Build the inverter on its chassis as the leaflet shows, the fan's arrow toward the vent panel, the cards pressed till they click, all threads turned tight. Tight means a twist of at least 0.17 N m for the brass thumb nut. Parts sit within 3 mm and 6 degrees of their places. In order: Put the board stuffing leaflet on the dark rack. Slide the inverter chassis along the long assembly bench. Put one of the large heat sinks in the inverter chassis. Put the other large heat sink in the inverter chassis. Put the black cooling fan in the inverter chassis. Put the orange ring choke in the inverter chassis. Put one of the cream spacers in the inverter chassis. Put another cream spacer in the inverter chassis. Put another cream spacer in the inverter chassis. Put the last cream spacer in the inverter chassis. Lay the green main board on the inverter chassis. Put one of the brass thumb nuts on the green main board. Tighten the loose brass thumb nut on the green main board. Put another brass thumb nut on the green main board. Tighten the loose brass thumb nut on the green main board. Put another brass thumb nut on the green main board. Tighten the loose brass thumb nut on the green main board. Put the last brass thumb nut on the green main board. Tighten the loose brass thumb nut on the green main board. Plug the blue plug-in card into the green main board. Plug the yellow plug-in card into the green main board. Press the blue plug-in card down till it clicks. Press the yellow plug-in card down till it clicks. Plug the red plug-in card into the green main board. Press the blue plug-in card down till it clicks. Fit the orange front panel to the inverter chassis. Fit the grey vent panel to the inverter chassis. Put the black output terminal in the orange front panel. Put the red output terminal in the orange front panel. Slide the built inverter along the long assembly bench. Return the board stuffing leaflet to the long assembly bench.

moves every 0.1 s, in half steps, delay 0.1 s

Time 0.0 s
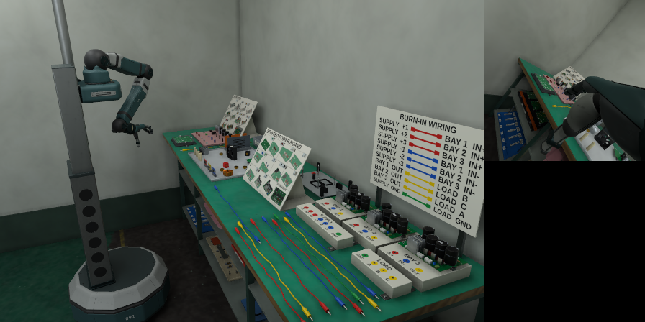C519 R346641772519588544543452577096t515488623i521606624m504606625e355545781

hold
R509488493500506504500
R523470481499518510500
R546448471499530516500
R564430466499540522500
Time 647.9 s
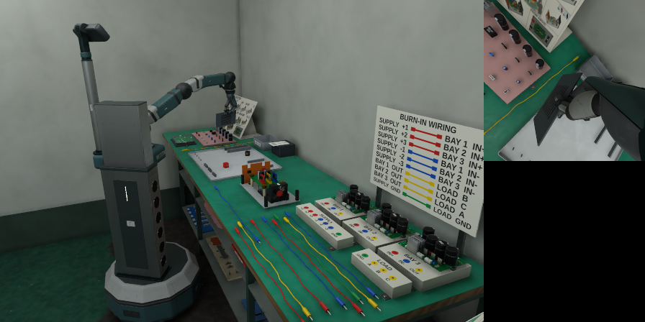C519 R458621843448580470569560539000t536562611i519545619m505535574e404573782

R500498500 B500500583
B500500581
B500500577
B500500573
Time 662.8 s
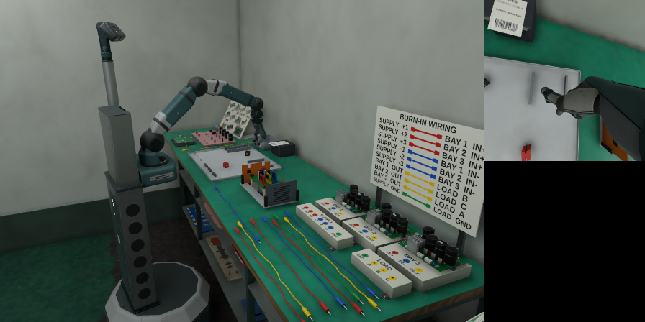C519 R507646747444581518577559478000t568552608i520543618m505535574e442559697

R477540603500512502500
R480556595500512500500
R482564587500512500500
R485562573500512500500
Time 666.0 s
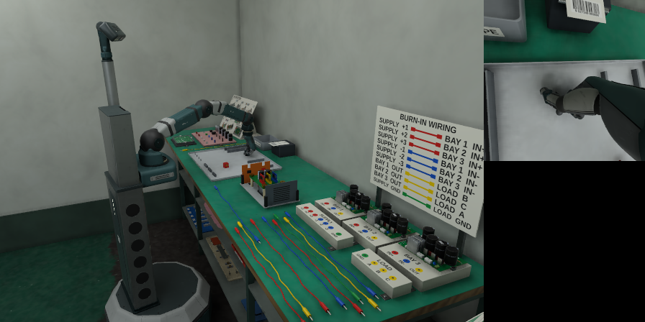C519 R496676790446580527572560464000t569550608i520543618m505535574e444589721

Rt489507502
Rt490504502
Rt490503502
Rt490502503
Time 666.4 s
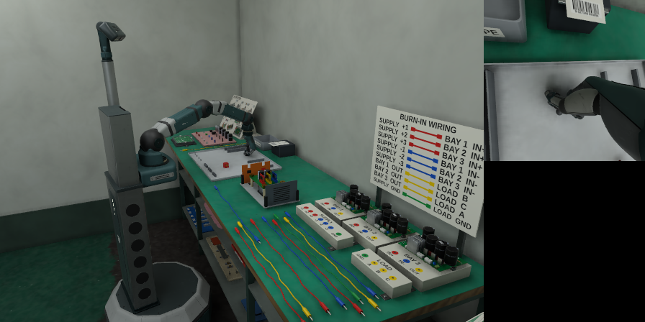C519 R496676790446580527572560465000t558554611i520544618m505535574e444589721

Ri499499500
Rt492502502i500498499
Rt493501502i500498499
hold
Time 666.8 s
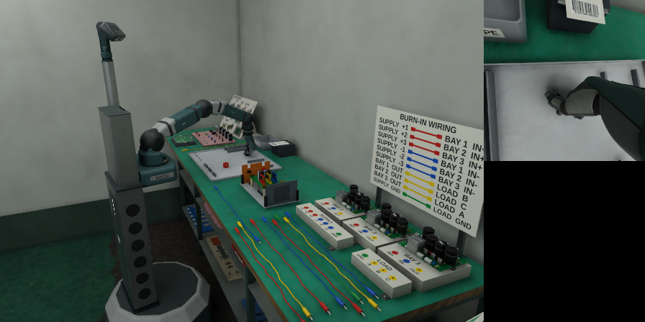C519 R496676790446580527572560465000t558554612i520544618m505535574e444589721

hold
R500494500
R500484500
R500462500
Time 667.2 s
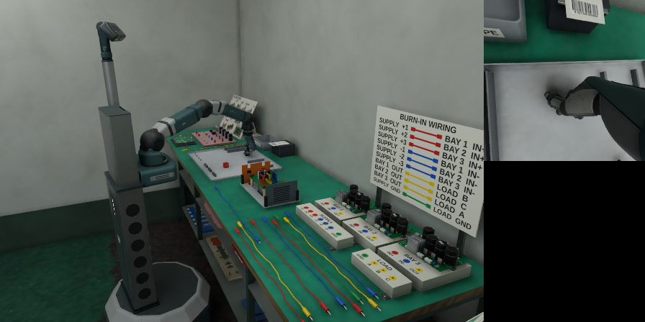C519 R496675790446580527571560464000t558553612i520544618m505535574e444589721

R500442500
R500416498
R500398494500498500500
R502396472500494500500
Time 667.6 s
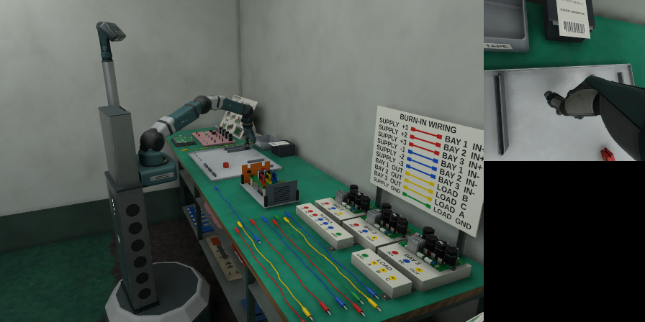C519 R496661789446580527572560465000t558553612i520544618m505535574e442584720

R502412444500488500500
R504446414500482500500
R507478394500476500500
R506496386500476502500
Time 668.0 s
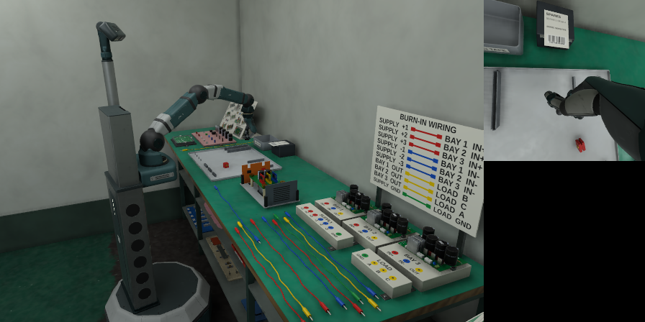C519 R497646773444580520576560474000t558553612i520544618m505535574e439565708

R506500384500476502500
R506500384500476500500
R506500384500478500500
R506500386500480500500
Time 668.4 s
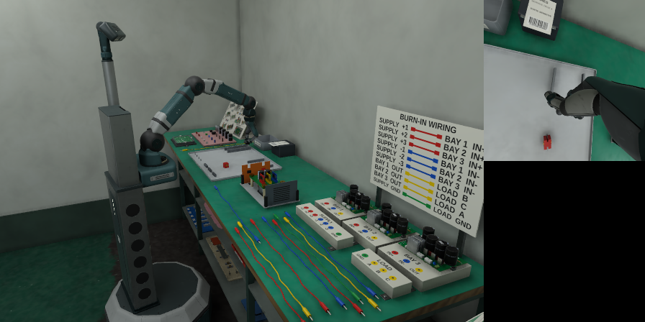C519 R497646751441580511579560485000t558553612i520544618m505535574e437556699

R506500386500480500500
R506498384500480502500
R504498384500480502500
R504500386500482500500
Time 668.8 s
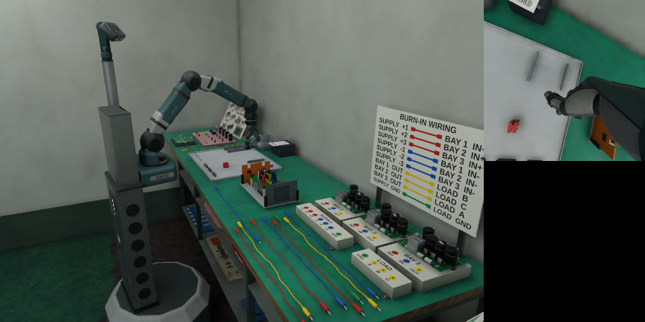C519 R498646726440580503580560497000t558553612i520544618m505535574e435549687

R504500386500482500500
R506500384500484500500
R506500384500484502500
R506498386500484500500
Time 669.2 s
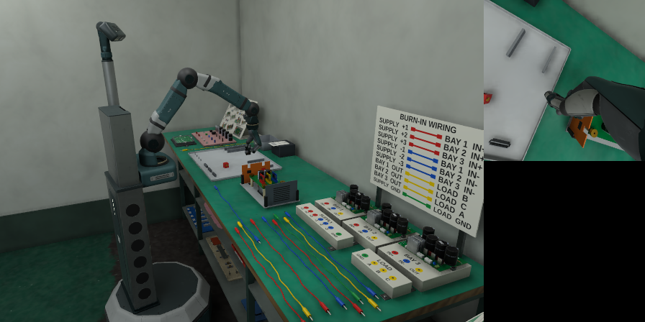C519 R499646701441580495580560507000t558553612i520544618m505535574e433545677

R505498390500484500500
R504500402500488500500
R503502420500490500500
R502502444500492500500
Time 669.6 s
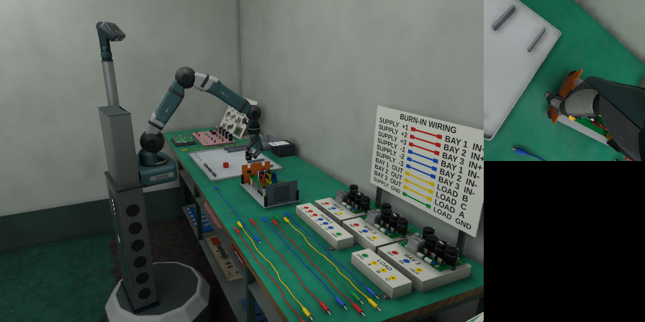C519 R500646679441580489579560514000t558553612i520544618m505535574e432543669

R500504466
R501504484500498500500
hold
hold
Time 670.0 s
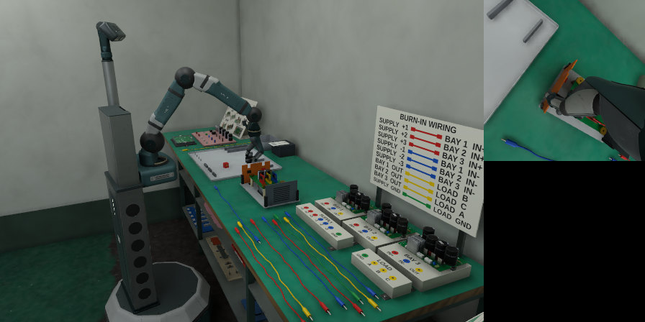C519 R500647672442580487579560517000t558553612i520544618m505535574e433543665

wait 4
R500504500500500502500
R500510502500502502500
hold
hold
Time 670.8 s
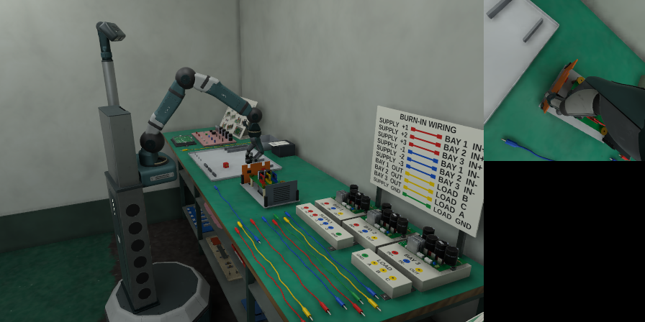C519 R500648673441580488578560516000t558553612i520544618m505535574e433543666

R500504500
R500510500
R500514500
R500512500
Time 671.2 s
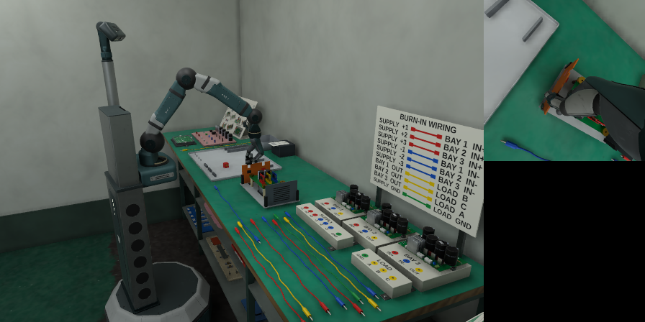C519 R500649673441580488578560516000t558553612i520544618m505535574e434544666

hold
hold
hold
R500514502
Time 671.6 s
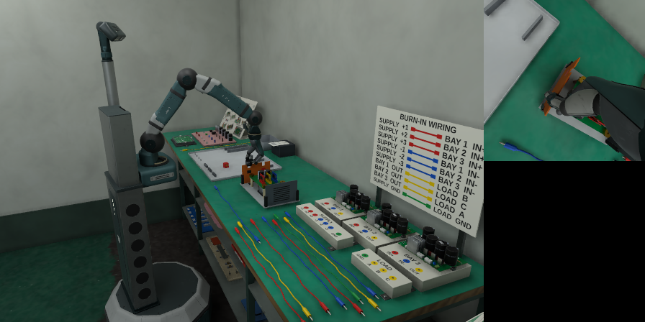C519 R500651673441580488578560516000t558553612i520544618m505535574e435544666

R500528504
R500530502
R500520500
R500510500
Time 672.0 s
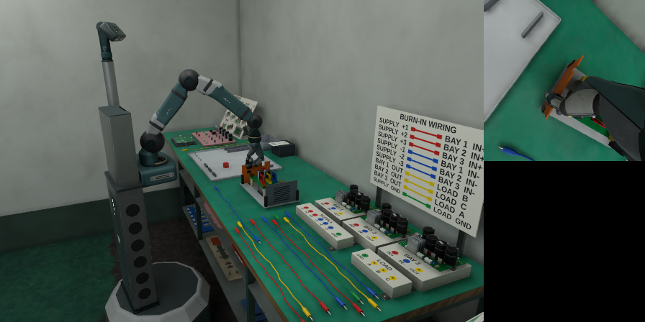C519 R500655673441580488578561516000t558553612i520544618m505535574e437546666

hold
hold
hold
Rt508485502i500499499
hold
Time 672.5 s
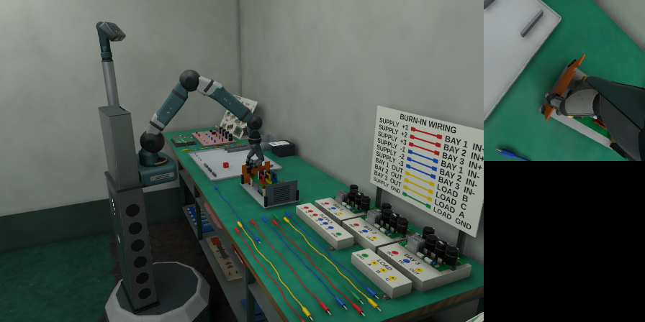C519 R500656673441580488578560516000t558553612i520544618m505535574e437546666

Rt504484505
Rt506488501
Rt507498498
Rt508503496i501501501
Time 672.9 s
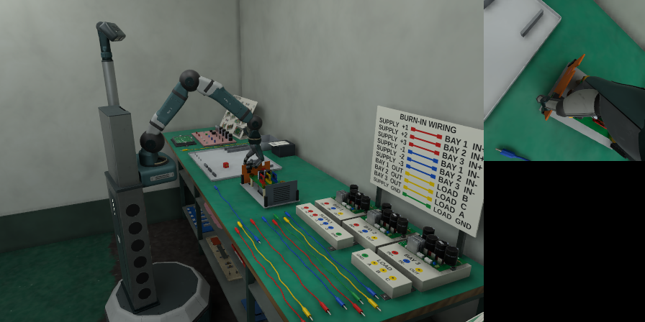C519 R500656673441580488578560516000t566535615i520543617m505535574e437546666

Rt507506495i501502501
Rt506505494i500502501
Rt507504494i500502501
Rt506503495
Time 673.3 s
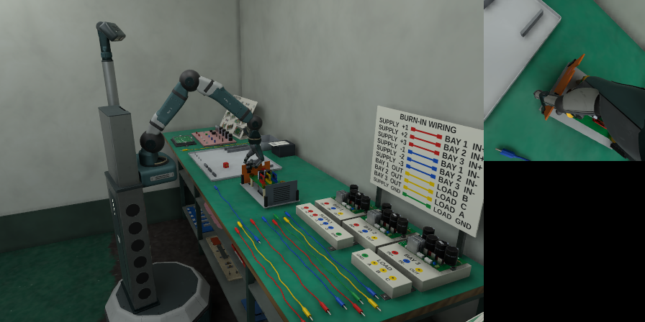C519 R500656673441580488578560516000t575540609i521544618m505535574e437546666

Rt506502495i499500500
Ri499498500
Ri499497499
R500498498t496503502i500498499
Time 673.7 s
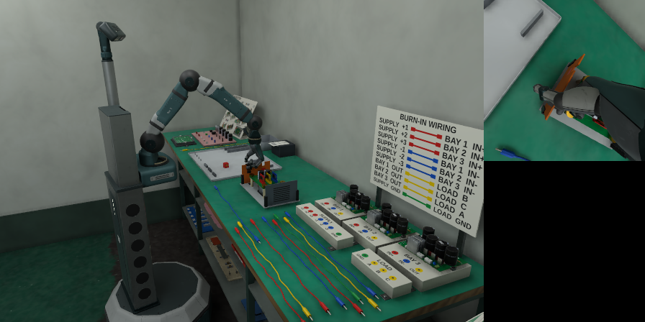C519 R500656673441580488578560516000t582543603i520544618m505535574e437546666

R500492496t491506504i501500500
R500478496t489507504
R500464500t491506502i500501500
R495460512t494504501
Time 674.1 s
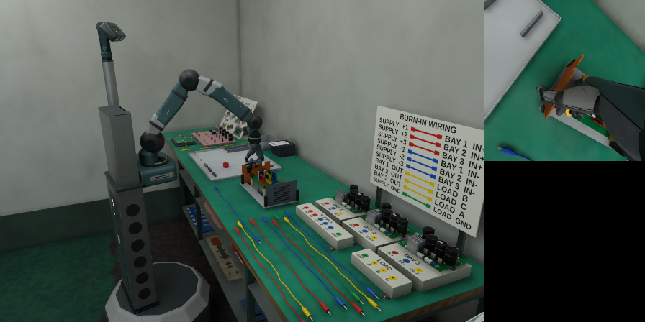C519 R500654673441580488578560516000t575548607i520543618m505535574e436545666

R486466527500498500500
R470480560500494500500
R456494589500490500500t499500500
R447500605500488502500t499500500
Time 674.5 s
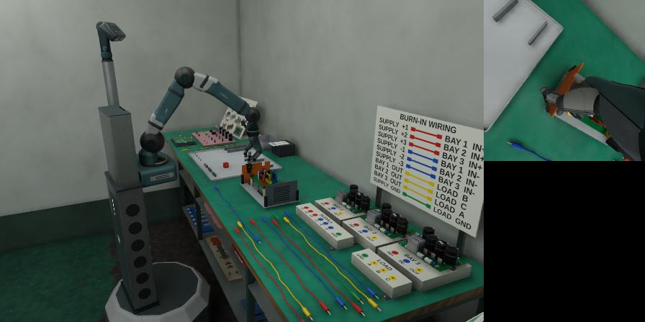C519 R497648679441580487578560518000t569551608i520543618m505535574e431542668

R447502607500488502500
R447506607500488500500
R449516603500488500500
R454536595500490500500
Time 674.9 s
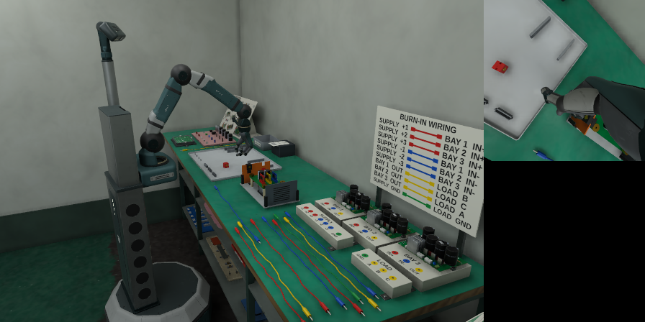C519 R486648701443580481576560525000t568551608i520543618m505535574e426540676

R458556583500490500500
R465564568500492500500
R475560550500494500500
R484546533
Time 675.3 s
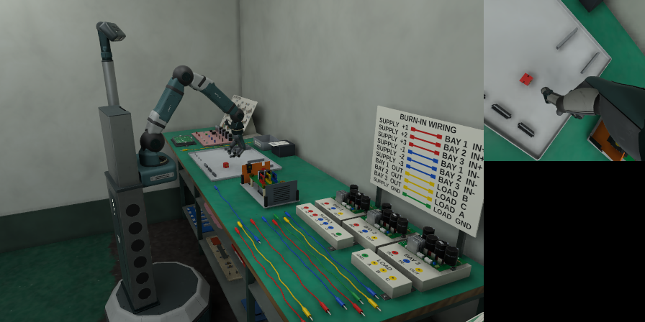C519 R477659720444579477573561530000t568551608i520543618m505535574e428544687

R491530521500498498500
R493514510
hold
R500500498500500500500
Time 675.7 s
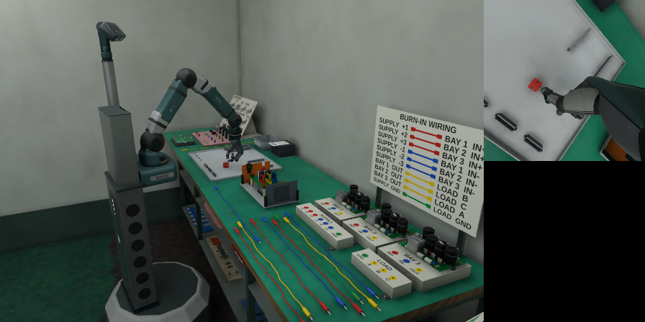C519 R475665724445580476573560532000t568551608i520543618m505535574e429546689

hold
hold
R500500500
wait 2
R491506517
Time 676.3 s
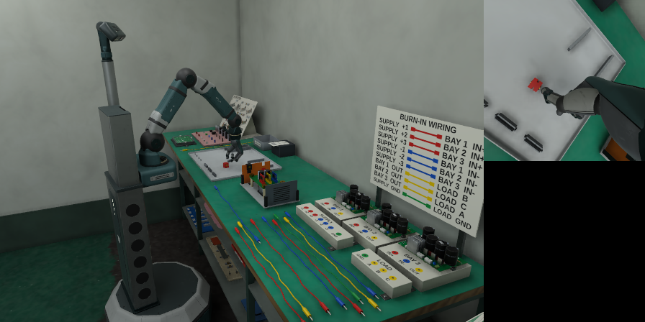C519 R475665724445580476573560532000t568551608i520543618m505535574e429546689

R482514537500498500500
R475520550
R475524550
R484530533
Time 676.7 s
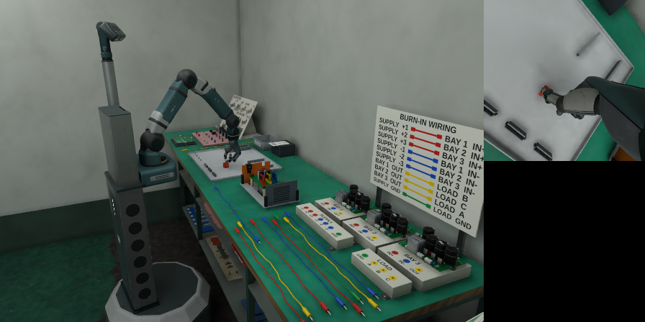C519 R470669733445580475573561532000t568551608i520543618m505535574e429548694

R493538516
R498534506
R498526504500498498500
R498512502
